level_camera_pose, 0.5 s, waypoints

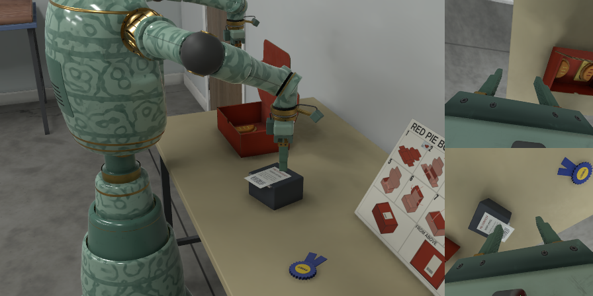R 144 676 1351, 1 100 0, -13 0 -99, 69. L 36 641 2156, -1 100 1, 20 1 -98, 67. Base. Camera 1638, -1 43 90, 100 2 0
R536669588501600500487500401069 L509660789499600501520501402067 B500500500

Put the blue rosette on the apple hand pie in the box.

R539677557502600500535499406075
